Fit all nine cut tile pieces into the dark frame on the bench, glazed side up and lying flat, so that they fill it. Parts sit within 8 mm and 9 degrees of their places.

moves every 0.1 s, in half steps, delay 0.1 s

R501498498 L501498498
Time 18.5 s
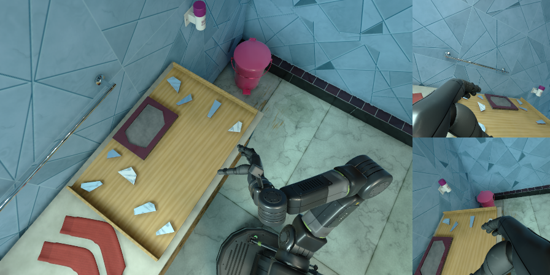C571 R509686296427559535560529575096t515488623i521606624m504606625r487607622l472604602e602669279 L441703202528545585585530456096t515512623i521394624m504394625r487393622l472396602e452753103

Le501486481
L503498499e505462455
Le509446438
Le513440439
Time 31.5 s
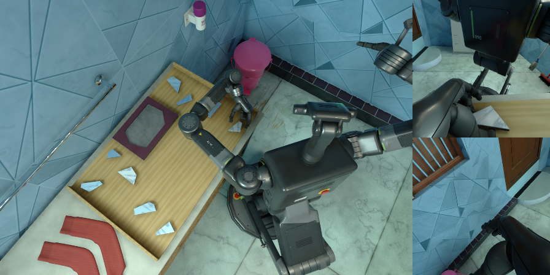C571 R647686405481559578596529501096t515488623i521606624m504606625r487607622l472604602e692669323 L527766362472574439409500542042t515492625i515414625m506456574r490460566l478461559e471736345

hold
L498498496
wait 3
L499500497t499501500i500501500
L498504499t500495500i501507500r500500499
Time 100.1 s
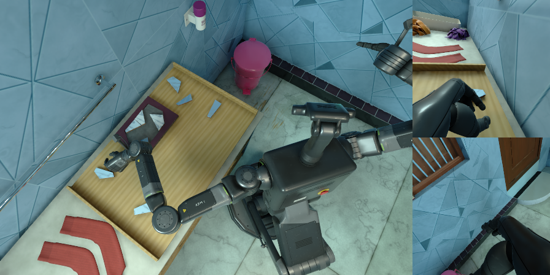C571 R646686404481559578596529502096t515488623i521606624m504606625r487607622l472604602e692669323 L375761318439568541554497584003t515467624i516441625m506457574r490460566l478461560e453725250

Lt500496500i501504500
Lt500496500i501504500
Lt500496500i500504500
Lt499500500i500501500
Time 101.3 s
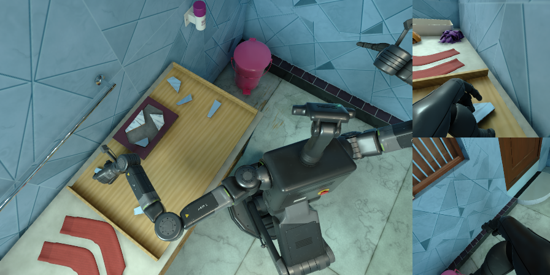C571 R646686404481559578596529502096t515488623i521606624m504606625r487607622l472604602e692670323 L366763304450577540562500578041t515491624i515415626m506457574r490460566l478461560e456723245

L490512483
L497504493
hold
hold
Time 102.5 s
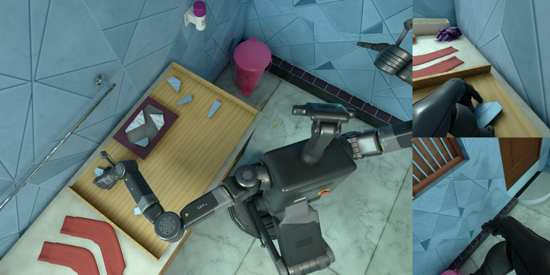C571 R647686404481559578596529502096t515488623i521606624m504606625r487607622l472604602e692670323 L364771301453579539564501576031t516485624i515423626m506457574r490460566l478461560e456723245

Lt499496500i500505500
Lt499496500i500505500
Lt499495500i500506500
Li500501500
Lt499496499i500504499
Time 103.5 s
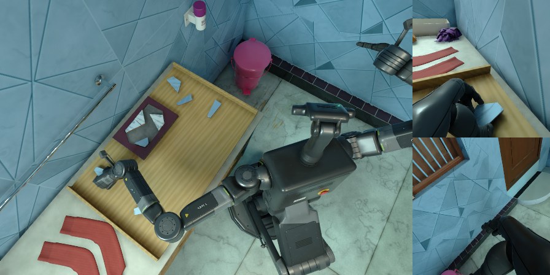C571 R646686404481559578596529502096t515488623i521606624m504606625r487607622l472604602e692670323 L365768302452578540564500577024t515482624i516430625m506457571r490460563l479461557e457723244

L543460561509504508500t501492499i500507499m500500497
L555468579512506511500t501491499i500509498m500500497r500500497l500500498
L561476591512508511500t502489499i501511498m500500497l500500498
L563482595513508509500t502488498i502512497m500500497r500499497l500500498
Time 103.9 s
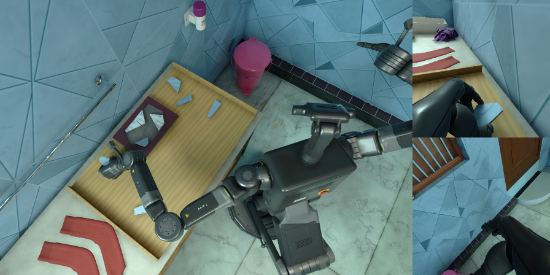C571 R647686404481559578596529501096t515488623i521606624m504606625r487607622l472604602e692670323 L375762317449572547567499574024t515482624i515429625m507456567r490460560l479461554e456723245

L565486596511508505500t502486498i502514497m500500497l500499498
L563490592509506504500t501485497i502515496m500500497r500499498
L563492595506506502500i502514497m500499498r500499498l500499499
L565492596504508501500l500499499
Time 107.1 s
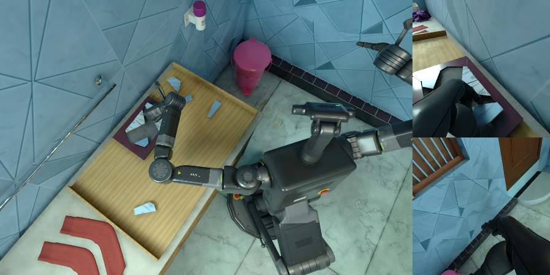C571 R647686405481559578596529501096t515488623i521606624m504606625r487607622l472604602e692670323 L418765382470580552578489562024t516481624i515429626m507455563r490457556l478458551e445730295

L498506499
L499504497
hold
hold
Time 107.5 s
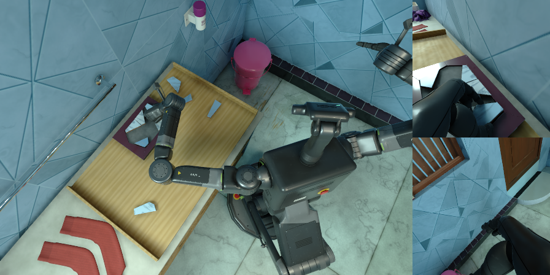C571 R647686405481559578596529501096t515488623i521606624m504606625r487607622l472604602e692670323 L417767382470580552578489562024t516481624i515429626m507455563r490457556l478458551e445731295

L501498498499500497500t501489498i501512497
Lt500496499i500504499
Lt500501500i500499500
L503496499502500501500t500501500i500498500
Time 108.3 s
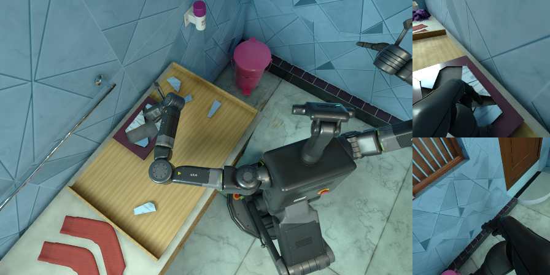C571 R646686405481559578596529502096t515488623i521606624m504606625r487607622l472604602e692670323 L418764382470580553578488562029t515484624i515425625m507456564r490457556l478459551e446730296

L542470558506500512500m500502507r500502507l501502506e509494557
L556482580507500515500m500500506r500501504l500501503e516498582
L567494593505500513500m500499504r500500504l500500502e527504599
L566500594502500511500m500499503r500500502l500500502e534506602
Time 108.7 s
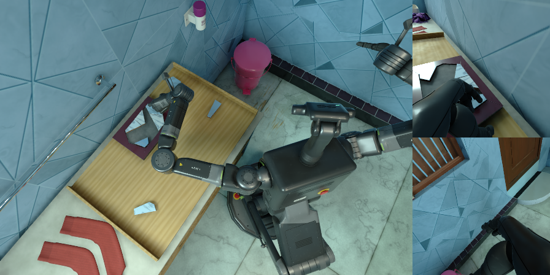C571 R647686405481559578596529501096t515488623i521606624m504606625r487607622l472604602e692670323 L428760397464575555578493562030t515485624i515422625m507457572r490459563l478461556e449730311

L566504594497502508500r500500502e543504603
L562506589492502504500r500500502e550502600
L556510580490502500500r500500502l501500502e553500592
L549514570490502498500r500501501
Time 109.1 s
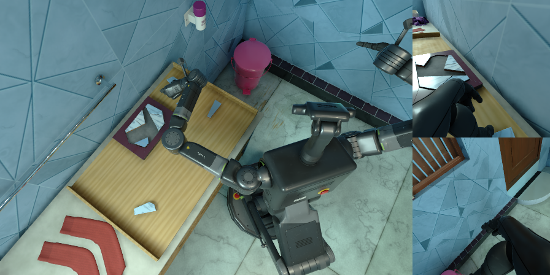C571 R647686405481559578596529501096t515488623i521606624m504606625r487607622l472604602e692670323 L440762416462576553579498561031t515485624i515422625m506456574r490459565l478461558e459730331

L535516551492500497500r500501501
L522516532494500498500
L509512511
L503504502
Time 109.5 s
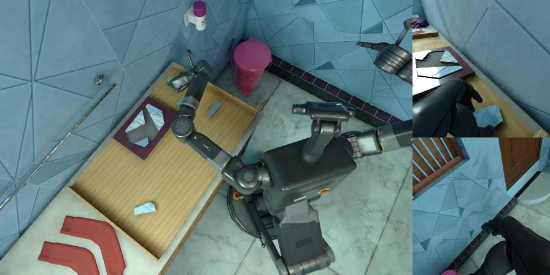C571 R647686405481559578596529501096t515488623i521606624m504606625r487607622l472604602e692670322 L445765424463579549579500561031t515485624i515422625m506456574r490460566l479461559e465731340

hold
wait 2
L498504499t500506500i501495500
L498510499500502500500t500508500i501492500
L498518499i500493500
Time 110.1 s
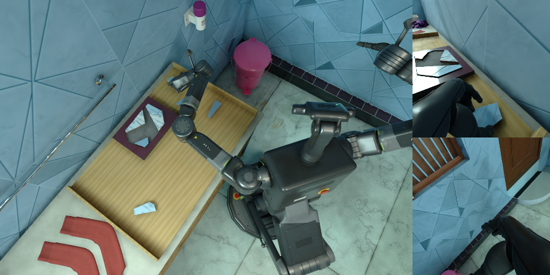C571 R647686405481559578596529501096t515488623i521606624m504606625r487607622l472604602e692670322 L445766424463579549579500561034t515487624i515419625m506456574r490460566l479461559e465732340

L499520497
L499520497
L499514497
L499508497
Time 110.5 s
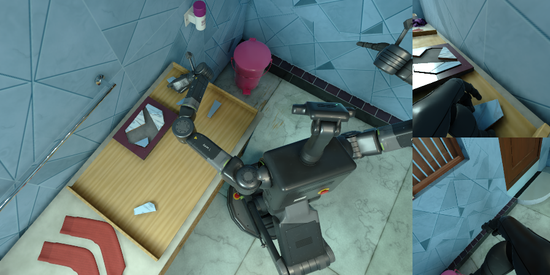C571 R647686405481559578596529501096t515488623i521606624m504606625r487607622l472604602e692670323 L445770424463579549580500560042t515492624i515414625m506456574r490460566l479461559e465734340

hold
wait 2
Lt500496500i500503500
L500502500498498499500t500493500i500505500
Lt499494500
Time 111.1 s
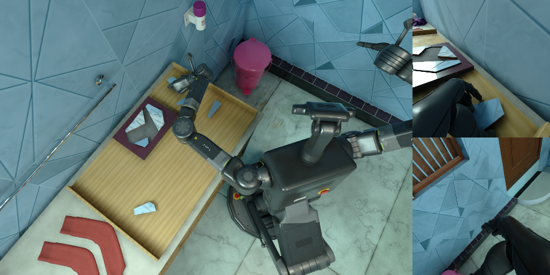C571 R647686405481559578596529501096t515488623i521606624m504606625r487607622l472604602e692670323 L445771423463579549580500560042t516492624i515414625m506456574r490460566l479461559e465735340

L501502498501500498500t499495500i500505500
L499502497503500499500t499496500i500505500
hold
L500502500500500500500t499497500i499505500
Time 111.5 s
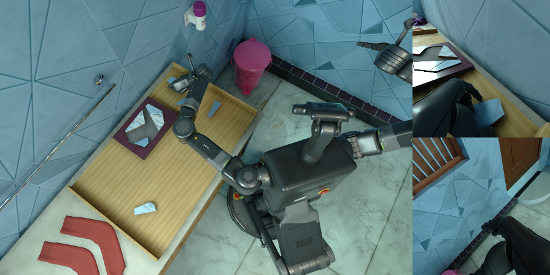C571 R647686405481559578596529502096t515488623i521606624m504606625r487607622l472604602e692670323 L445771423463579549579500561035t516486624i516417625m506456574r490460566l479461559e465735340

Lt499496500i499505500
hold
L498500499t499496500i499505500
L499492497t499496500i500505500
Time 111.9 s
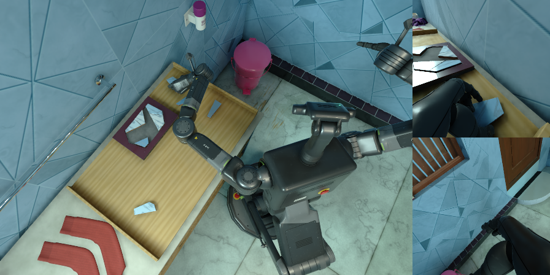C571 R647686405481559578596529501096t515488623i521606624m504606625r487607622l472604602e692670323 L445771424462579549579500561031t516484624i515420626m506456574r490460566l479461559e466735340

L499482494t499500500i500505500
L494466481504502501500t500498500i500503500
L486454461508506503500t501492499i501507499m500500498r500500498l500500499e463480455
L476454430514510505500t502485498i501512498m500500497r500500497l500500497e440482417
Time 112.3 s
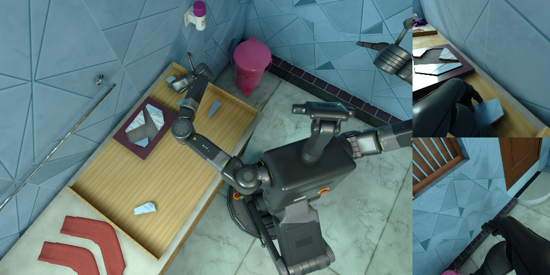C571 R647686405481559578596529501096t515488623i521606624m504606625r487607622l472604602e692670322 L444766420463577551581499559026t515482624i515425625m506456574r490460566l479461559e462733336

L467462407517514507500t501484497i502514497m500500497l501500497e430488386
L462474396518516505500t499502501i499499501m500500502r500500502l500500501e435496370
L474486429510512502500t499502502i499499502
Lt499502502i499499502
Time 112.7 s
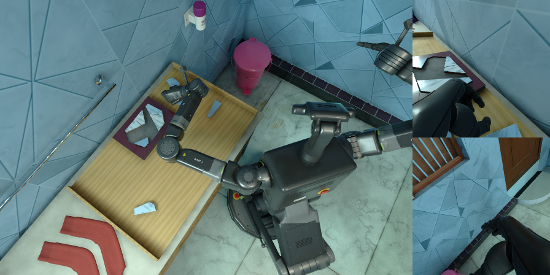C571 R647686405481559578596529502096t515488623i521606624m504606625r487607622l472604602e692670322 L438760404465570562586496552013t516473623i516432625m507457572r490460565l479461558e451731317

Lt500497500i500505500
L502498501500500500500t500494500i500507500
Lt500494500i500506500
Li500506500
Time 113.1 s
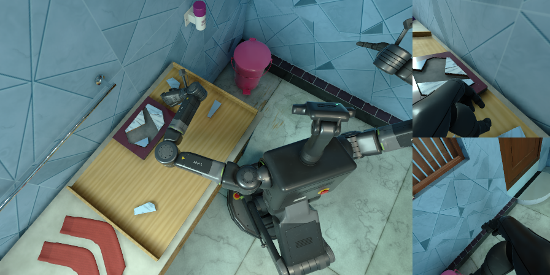C571 R647686405481559578596529501096t515488623i521606624m504606625r487607622l472604602e692670323 L438760403466570563586496550009t515470624i515436626m507456574r490460566l478461559e450731313

Lt500495500i501507500
Lt500495500i501506500
Lt500495500i501507500
Lt499499500i500504500
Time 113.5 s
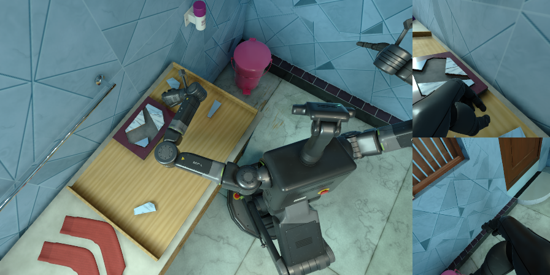C571 R647686405481559578596529501096t515488623i521606624m504606625r487607622l472604602e692670323 L438760403466570563586496551000t515464625i516444626m507456574r490460566l478461559e449731313

L504496508498498499500t500507500i499492499
L508494520496494499500t500513500i499484499
L516498540491488499500t500517500i499477500
L522506556490482498500t500518500i499480500
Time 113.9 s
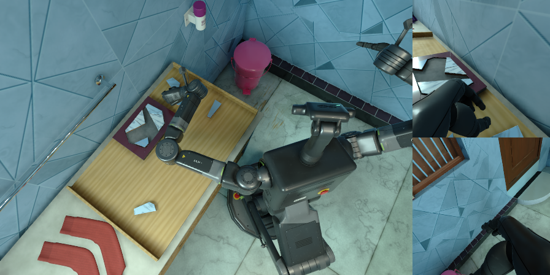C571 R647686405481559578596529501096t515488623i521606624m504606625r487607622l472604602e692670323 L439760407464572559584497554015t515474625i515432626m507456574r490460566l478461559e452731319

L527514567488480496500t500518500i500482500
L524520568488480496500t500517499i500485499
L521520554491484496500
L515518535492488497500t500506500
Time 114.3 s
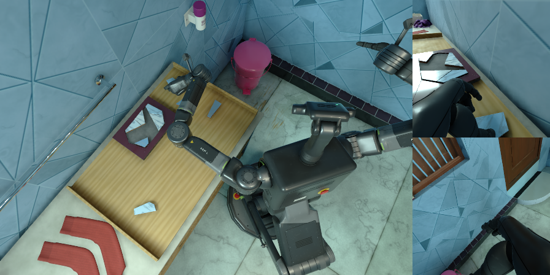C571 R647686405481559578596529501096t515488623i521606624m504606625r487607622l472604602e692670323 L443764420459578548576500565045t515494624i515411625m507456574r490460566l478461559e464732338

L507510517
L501504506
hold
hold
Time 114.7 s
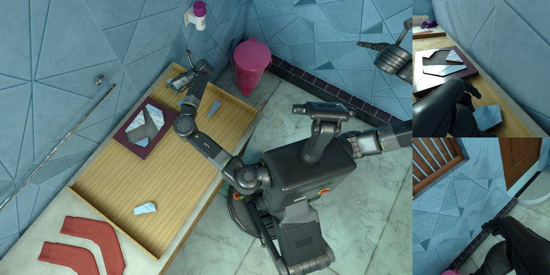C571 R647686405481559578596529501096t515488623i521606624m504606625r487607622l472604602e692670322 L444766422458579545574501567048t515497625i515410625m507456574r490460566l478461559e467733342

hold
L499512497501500498500t500498500i500505501e498500499
L499524494t500497500i500507501
L499526494t500497500i500506500
L499518497t500497500
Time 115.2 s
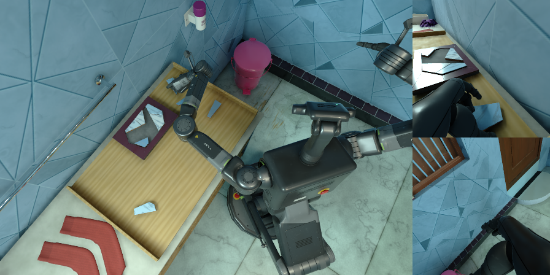C571 R647686405481559578596529501096t515488623i521606624m504606625r487607622l472604602e692670323 L444769422459579546574500567044t515495625i515415626m507456574r490460566l478461559e466734341

L499508497t500497500i500503500
L499502497t500497500i500505500
L499500497t500497500
Lt500497500i500505500
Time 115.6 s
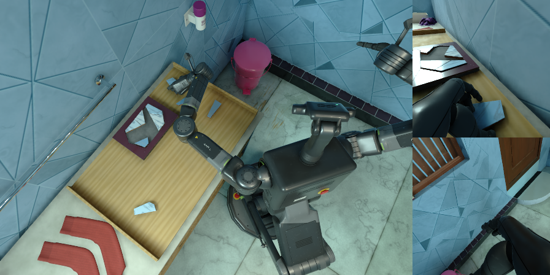C571 R647686405481559578596529501096t515488623i521606624m504606625r487607622l472604602e692670322 L444771421459579546574500567039t515492625i515419626m507456574r490460566l478461559e466734341

Lt500497500i500505500
Lt499496500
Lt499496500i499505500
Lt499496500i499505500
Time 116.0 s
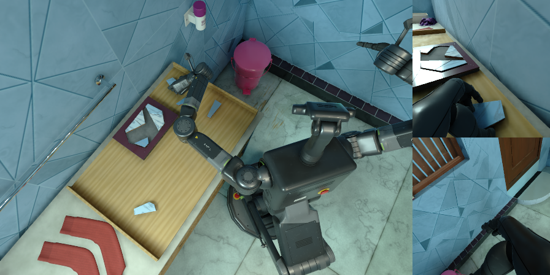C571 R647686405481559578596529501096t515488623i521606624m504606625r487607622l472604602e692670323 L444771421459579546574500567034t516489625i516423626m507456574r490460566l478461559e466734341

Lt499496500i499506500
Lt500496500i500501500
L501492498t500498499i500504499
L499482497t500492499i501510498m500500498r500500498l501500499
L493466483504502501500t501487498i502516497m500500497r500500497l501500497
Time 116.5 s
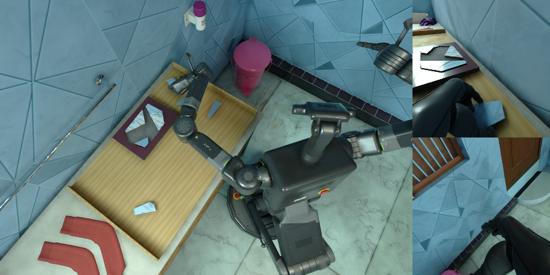C571 R647686405481559578596529501096t515488623i521606624m504606625r487607622l472604602e692670323 L444771421459579546574500567031t515486624i515425626m507456574r490460566l478461559e466734341

L487454462508504503500t501485498i502515497m500500497
L477452431513508506500t501484498i501515497m500500497r500500497
L471458409515512506500i501515497m500500497r500500497l500500498e432486395
L462472396515514506500m500500497l500500498e433490376
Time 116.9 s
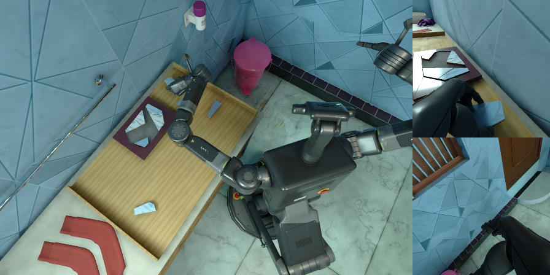C571 R647686405481559578596529501096t515488623i521606624m504606625r487607622l472604602e692670322 L442763415459576551576498564029t515486624i515427625m507456571r490460563l479460557e460732333

L462478396515516503500m500500497r500500497l500499498e443492368
L462486393512516501500e455496362
L462488393510516500500m500500497r500499497l500499498e466492355
L462492393505516496500
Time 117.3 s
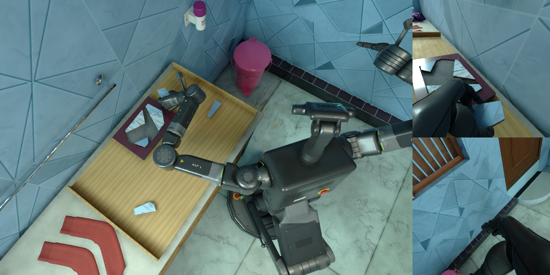C571 R647686405481559578596529502096t515488623i521606624m504606625r487607622l472604602e692670323 L434759394463569563583494556029t515486624i515427625m507456567r490460560l479460554e447731306

L464494395502516494500m500500497r500499498l500499498
L462496393496516492500
L462500396492516490500m500499498r499499498l500499498
L464506407491514492500
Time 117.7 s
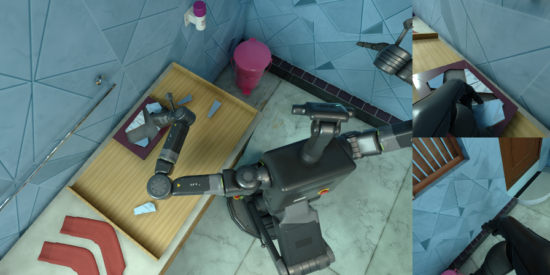C571 R647686405481559578596529502096t515488623i521606624m504606625r487607622l472604602e692670323 L426758370475570567589490544029t515486624i515427625m507456564r490459557l478458552e447728270

L471510422493514493500
L480516445493510493500r500498499
L488516465493506495500
L494512484
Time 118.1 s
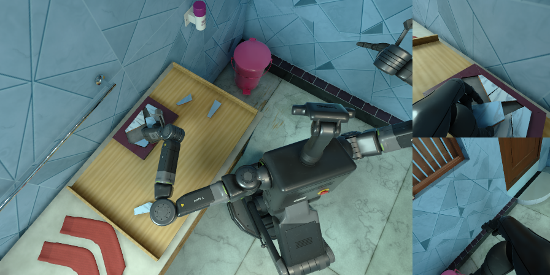C571 R647686404481559578596529502096t515488623i521606624m504606625r487607622l472604602e692670323 L421761356483574566592487538030t515486624i515427625m507455563r490458556l478458551e450726256

hold
L500498500500500500500
L502496501
hold
hold
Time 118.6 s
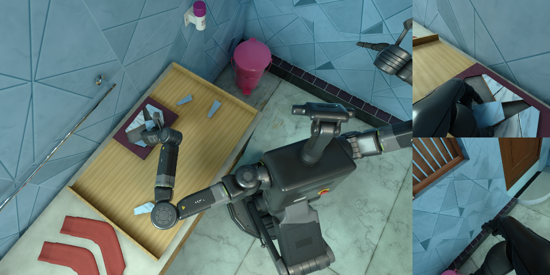C571 R647686404481559578596529502096t515488623i521606624m504606625r487607622l472604602e692670323 L420762354485575565592487537030t515486624i515427625m507455563r490457555l478458551e451725254

hold
L502498504
hold
hold
hold
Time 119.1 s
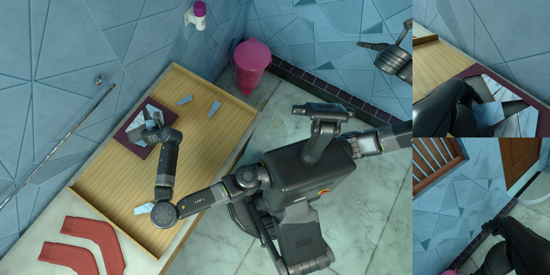C571 R647686404481559578596529502096t515488623i521606624m504606625r487607622l472604602e692670323 L420762355485575565592487537030t515486624i515427625m507455563r490457555l478458551e451725255

L500498500
L498500499502500501500
L497502498
L499506497
L499508497
L499508497
